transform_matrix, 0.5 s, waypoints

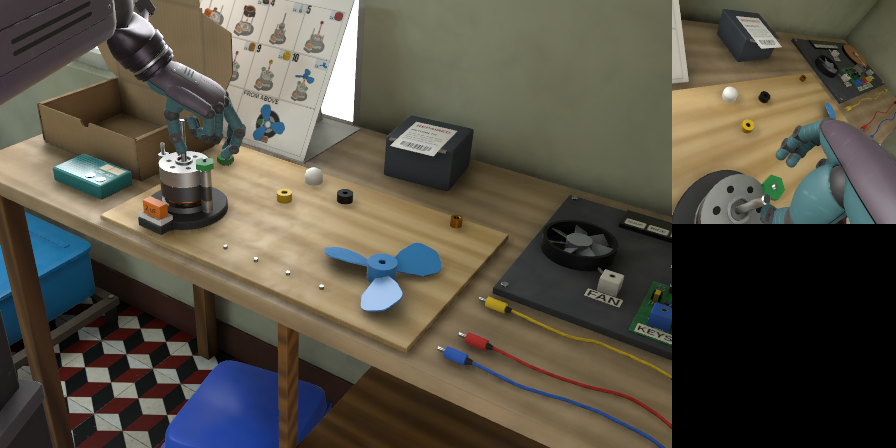R 458 -41 128, 8 3 -100, 20 -98 -1, 49, tips 15 15 124, 24 79 125, 7 79 125, -10 40 65, -21 39 58. Base. Camera -455 -411 583, 84 16 -51, 20 -98 3
matrix: 0.976 0.203 0.083 0.458 0.201 -0.979 0.032 -0.041 0.088 -0.015 -0.996 0.128; gripper: 0.049; thumb: 0.015 0.015 0.124; index: 0.024 0.079 0.125; middle: 0.007 0.079 0.125; ring: -0.010 0.040 0.065; little: -0.021 0.039 0.058
base: 0.000 0.000 0.000

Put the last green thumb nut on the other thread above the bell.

matrix: 0.974 0.212 0.079 0.485 0.210 -0.977 0.031 -0.037 0.084 -0.013 -0.996 0.227; thumb: 0.014 0.015 0.124; index: 0.024 0.079 0.126; middle: 0.007 0.080 0.126; ring: -0.010 0.041 0.066; little: -0.021 0.040 0.059
